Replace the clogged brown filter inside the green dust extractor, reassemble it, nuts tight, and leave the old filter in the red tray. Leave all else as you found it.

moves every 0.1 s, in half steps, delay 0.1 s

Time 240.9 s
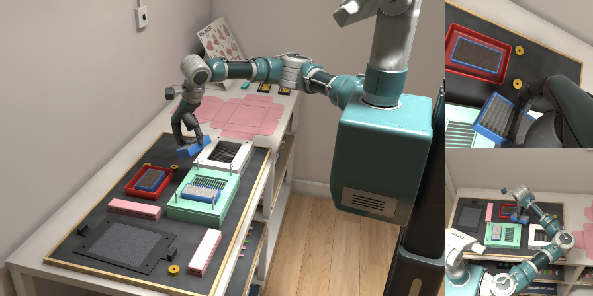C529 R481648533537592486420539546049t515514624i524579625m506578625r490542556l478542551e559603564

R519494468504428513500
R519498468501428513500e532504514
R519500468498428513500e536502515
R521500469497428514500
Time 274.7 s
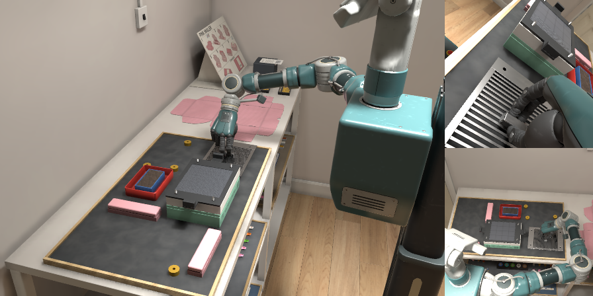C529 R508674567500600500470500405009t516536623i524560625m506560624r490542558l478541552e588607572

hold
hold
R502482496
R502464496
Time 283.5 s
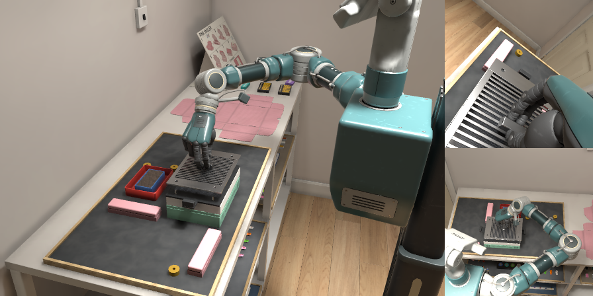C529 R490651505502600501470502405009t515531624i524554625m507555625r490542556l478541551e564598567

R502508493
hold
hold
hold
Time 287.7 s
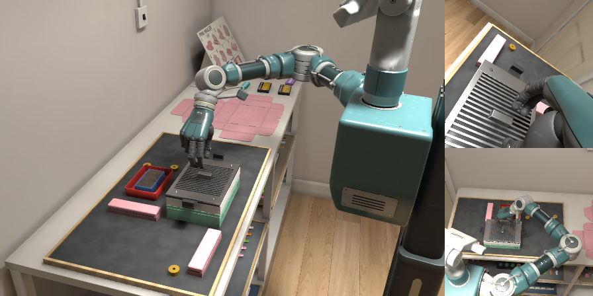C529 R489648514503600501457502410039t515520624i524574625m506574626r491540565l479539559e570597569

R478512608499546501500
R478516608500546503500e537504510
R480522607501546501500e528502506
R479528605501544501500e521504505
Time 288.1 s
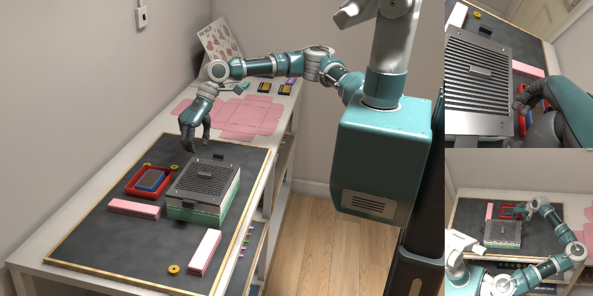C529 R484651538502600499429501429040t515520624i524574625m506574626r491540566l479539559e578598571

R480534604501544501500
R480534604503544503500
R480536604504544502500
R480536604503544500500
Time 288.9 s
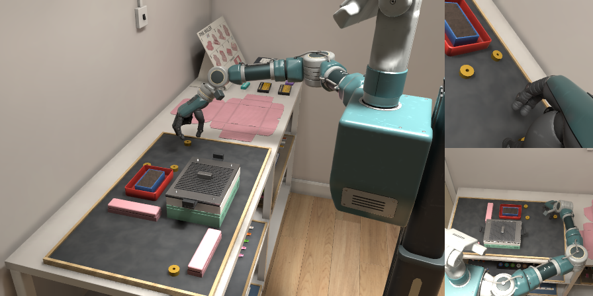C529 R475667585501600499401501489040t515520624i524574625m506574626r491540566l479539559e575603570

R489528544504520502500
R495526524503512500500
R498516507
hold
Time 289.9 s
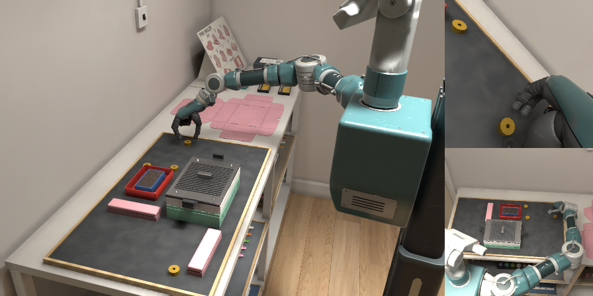C529 R473673594500600500400500502040t515520624i524574625m506574626r491540566l479539559e572606569

R499518496e492506494
R500518497t500502500i500498500m500498499e492506494
R502516496t500504499i500499500
R502514496t501510499i500496500m500495499r499500498l500500498
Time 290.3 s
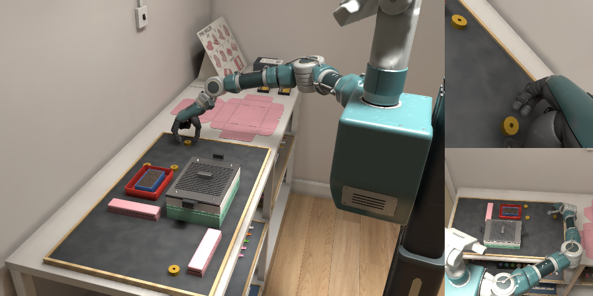C529 R472678594500600500400500503038t515520624i524574625m506573625r491540566l479539559e571607569

Rt500501500i500499500m501500500r499500500l500500501
Rt500506499i500497499m500497499r500500499l500500499
Rt500499500i500498500m500498500r500500501l500500501
Rt500502501i500496501m500496501
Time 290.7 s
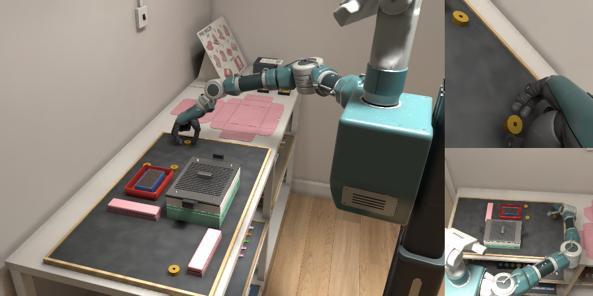C529 R472679594500600500400500503031t515525624i524572625m506571625r490540565l479539559e570607569

Rt500502501i500497501m500497501
Ri500495500m500496500
Rt500505500i500493500m500495500
Rt500505500m500495500
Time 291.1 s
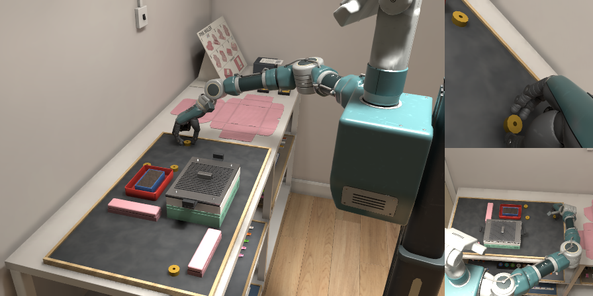C529 R472679594500600500400500503024t515527625i524567626m506566625r490540566l478539559e570607569

Rt500505500i500494500m500495500
Rt500502499i500497499m500499499
Rt500509497i499494498m500497498r500500499l501500499
Rt501516495i498492497m500494497r500500497l501500497
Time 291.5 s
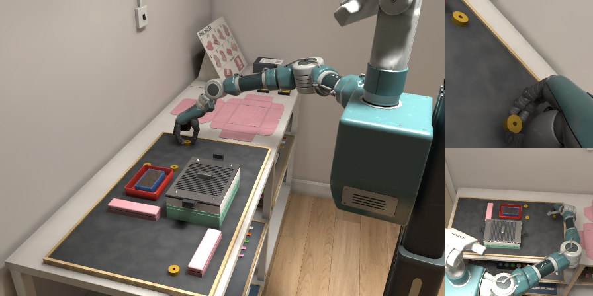C529 R472679594500600500400500503020t515528625i524564626m506563626r490540566l478539559e570607569

Rt502519494i498490497m500492497
R503494497r500500497l501500497
R503486497r500500497l501501497
R500472497
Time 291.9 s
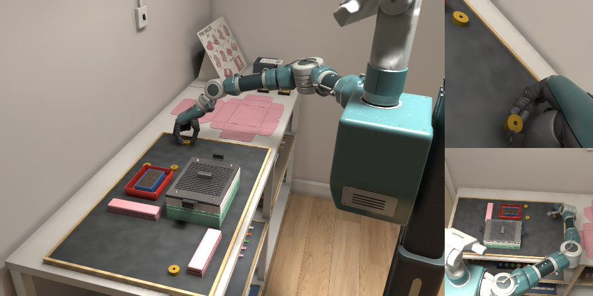C529 R472679594500600500400500503018t515530624i524563626m507563625r490540563l479539556e571607569

R499466496r500500497l500500498
R500476494r500501497l500500498
R502490496
hold
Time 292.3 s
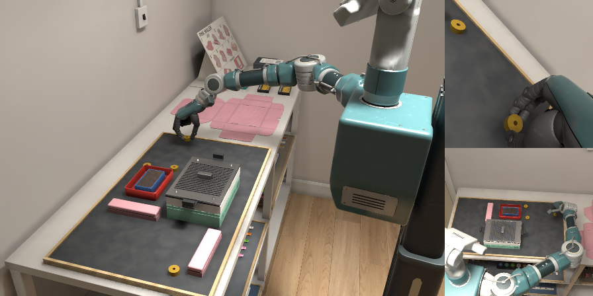C529 R472674594500600500400500503018t515530624i524563626m507563625r490540559l479540553e572605569

Rr500501498l500501499
R502496496500498500500
R506490486500490500500
R512484478500480500500r499501499l500501499
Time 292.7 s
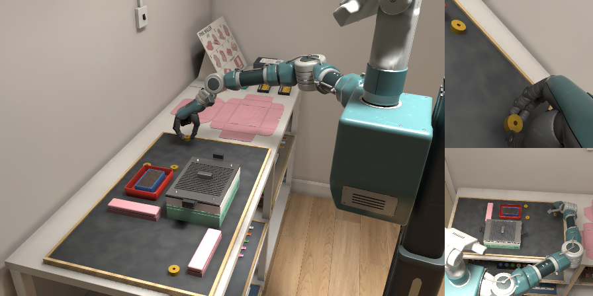C529 R472673594500600500400500501018t515530624i524563626m507563625r490541557l479541552e572605569

R519480465500468500500
R524476453500456500500
R531470440500444500500e513496505
R536466430500434500500e511494503
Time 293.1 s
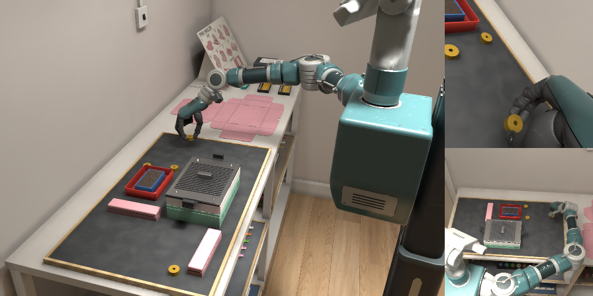C529 R477669586500600500403500474018t515530624i524563626m507563625r490542556l478542551e576604570

R537464426499428501500e504496502
R537466426500428500500
R537464426499430499500
R539466425499430499500
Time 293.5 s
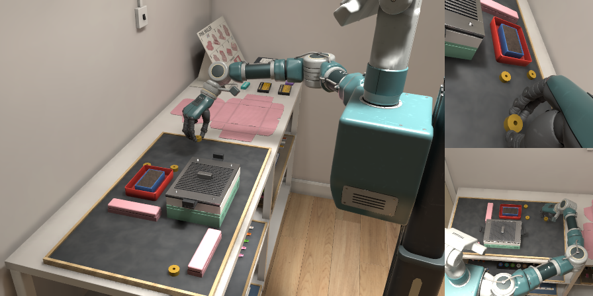C529 R484662570499600501430500429018t515530624i524563626m507563625r490542556l478542551e577603571

R537466426499428499500
R537466426499428499500e479490495
R537466426499428499500e478488494
R537466426501428499500e475488494
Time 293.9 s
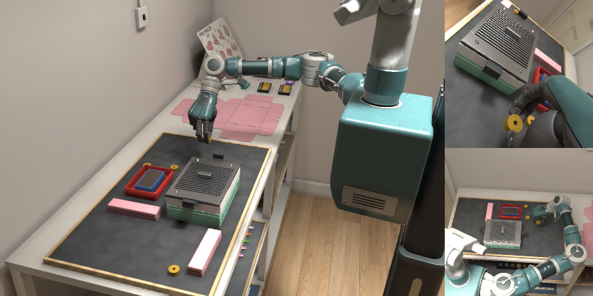C529 R492656557499600500470500405018t515530624i524563626m507563625r490542556l478542551e575602570

R537472426501428499500e471492492
R537478426500430497500e466496491
R536484430499434499500e469496491
R533496436499438499500e472498491
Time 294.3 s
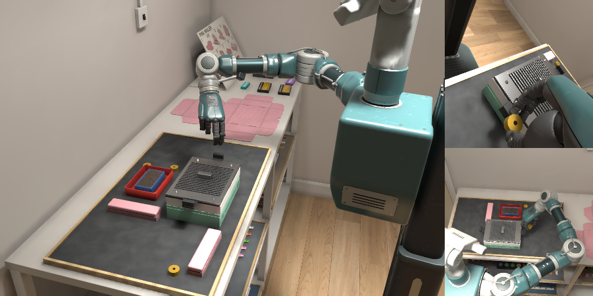C529 R500649539499600500529500404018t515530624i524563626m507563625r490542556l478542551e569600569

R529502443500446497500
R524502450501452499500
R522506457500460500500
R518512464500468500500
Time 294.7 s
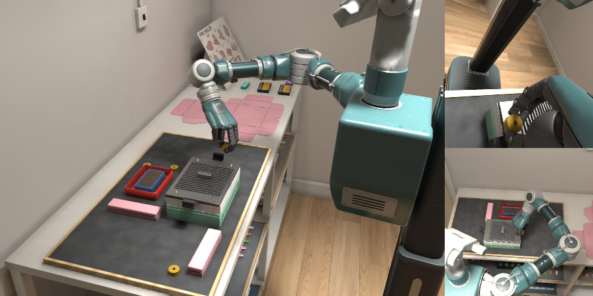C529 R506650528500600500564501423018t515530624i524563626m507563625r490542556l478542551e564600567

R513516474500476500500
R511516479499482499500
R507514487499490499500
R503510494
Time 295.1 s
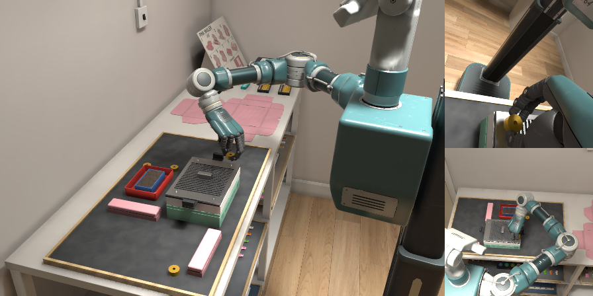C529 R509653523500600500575500434018t515530624i524563626m507563625r490542556l478542551e561602566

Rt503517495m499492497r500501500
R500500497
hold
hold
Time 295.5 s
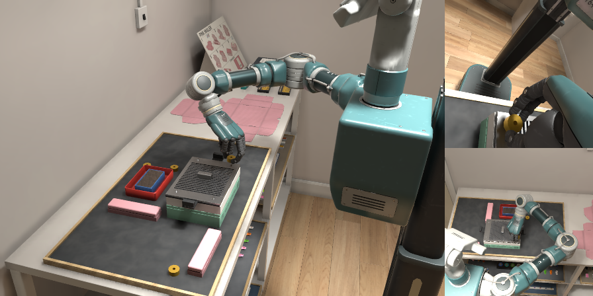C529 R509654523500600499576500436018t516530624i524563626m506562625r490543556l478542551e561603565

R502502496
R502508496503500500500
R502510496
R500508497
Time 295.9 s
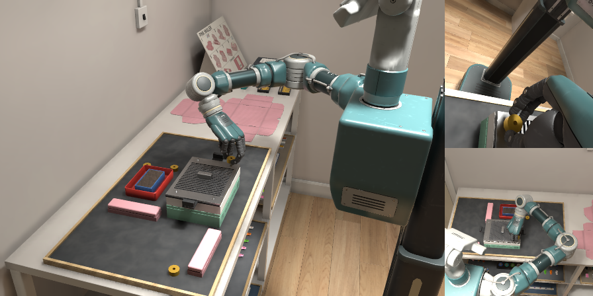C529 R509655522500600501576500435018t516530624i524563626m506562625r490543556l478542551e561603565

R500506497
R501506499
R501504499
R501504499
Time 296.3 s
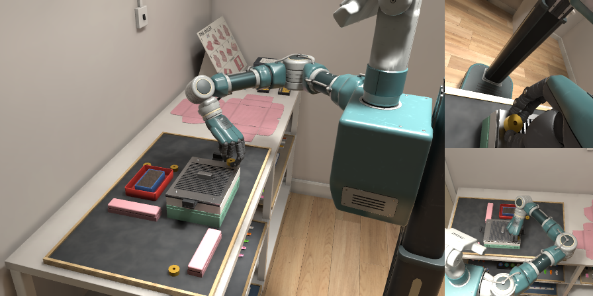C529 R509657522500600500576500436017t516530624i524564626m506562625r490543556l478542551e561604565

hold
R500500497
hold
Rt501516495m500493497
R500498497500508500500
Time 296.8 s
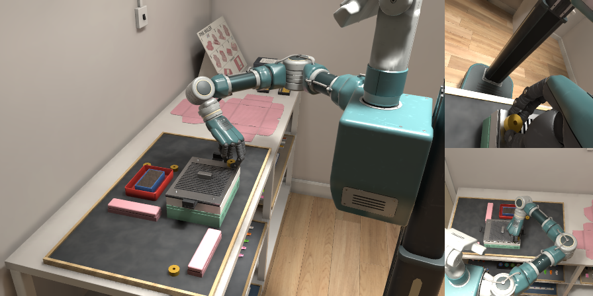C529 R509658522500600500576500435017t516530624i524564626m506562625r490543556l478542551e561604565

R503498497499548501500e541494517
R506498497500594503500
R504496496501616501500
R503496494500618500500e604496526
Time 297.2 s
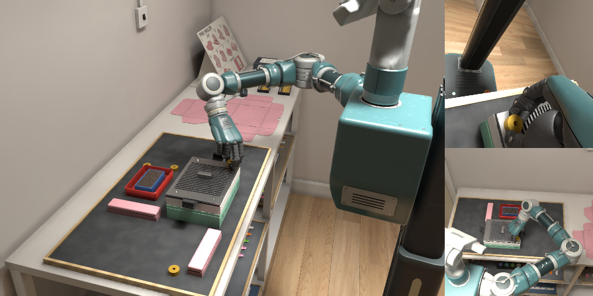C529 R509657522500600501528501404018t515530624i524563626m506562625r490543556l478542551e575604570

R503498494499618501500
R502496493500618503500
R502496493499606501500
R499496493499592501500e562484502
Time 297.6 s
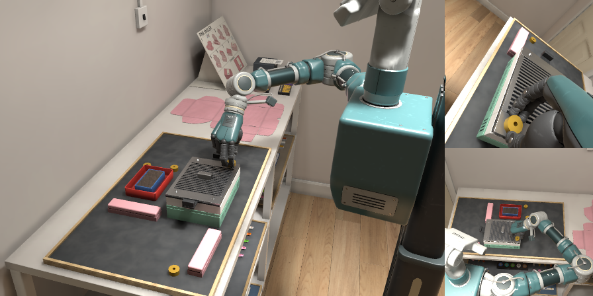C529 R510657523500600500446501416018t514529624i524562626m506562625r490543556l478542551e595602573

R497496494501586501500
R497494494501582501500
R499494496500578503500
R497496497501578501500
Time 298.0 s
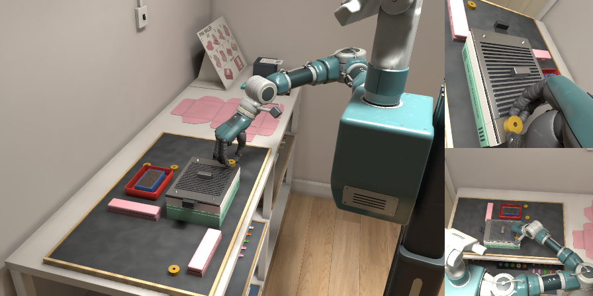C529 R510657523501600500407500462018t514529624i524562625m506562625r490543556l478542551e602600573

R497496497501580501500t504519494
R497494497501584501500
R500496497501590501500
R500496497501602501500
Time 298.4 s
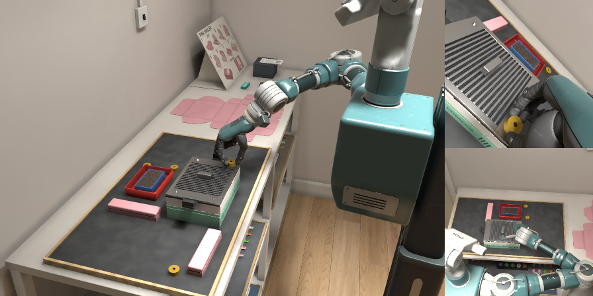C529 R510657523501600499401501516018t514529624i524562625m506562625r490543556l478542551e598601573

R500496497501612501500
R500498494503616500500e366522475
R500498494503608500500t505518494e376508468
R499496496504576499500e413494472
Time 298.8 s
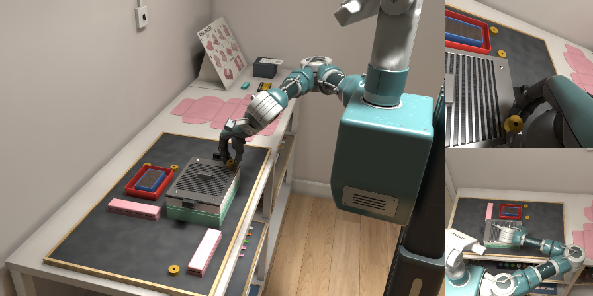C529 R510658522500600499444501583017t513530624i524562625m506562625r490543556l478542551e575606570

R499496496504538499500t504512497i499494498m500495498e455478487
R500494497503502500500t501503500i500499500m500499500e492466500
R500492497501468499500t500499500i500501500m500501500e527464511
R500492497501428499500t500499500i500501500m500501500e573476525
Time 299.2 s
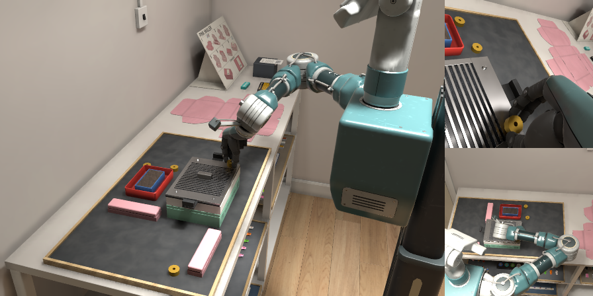C529 R510657522500600500457500590020t514528625i524563626m506563625r490543556l478542551e566601567

R500494497500400500500t500499500i500502500m500502500
R501496499500390500500t500498500i500503500m500502500
R500494500500392500500t500494500i500508500m500507500r500499502l500499501
R499496499501400501500t501491500i500509500m500509500r500498504l501497503
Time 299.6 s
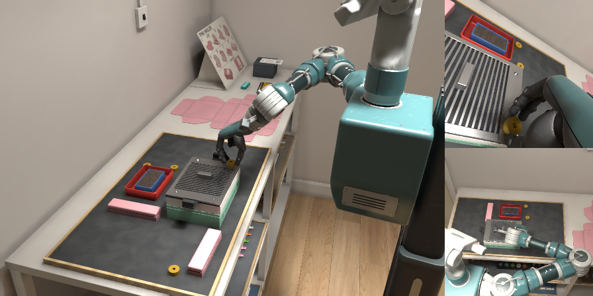C529 R510656522501600500410501544025t514526625i524566626m506566625r490543556l478542551e584599572

R497498497500410500500t501494500r500499503l501498505
R497500497500416500500r500499506
R499498496499420501500l500500502
R502498496499422501500r500499505l500500502
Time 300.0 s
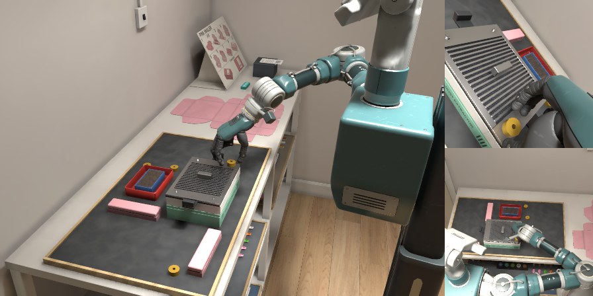C529 R509656522501600501402501478040t515519625i524574626m506574625r490541562l479539556e600598573

R503498494500422500500r500500502
R502500496500420500500r500500502l501500502
R503500497500418500500
R504500496500416500500l500500502
